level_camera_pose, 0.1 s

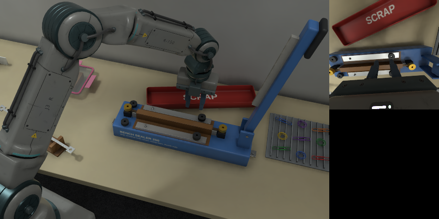R 107 822 752, 0 100 0, 97 0 -26, 31. Base. Camera 951, 1 75 66, 100 -2 0
R527705438500600500597500474031 B500500500

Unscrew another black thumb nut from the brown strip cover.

R530706437501600500575499434031
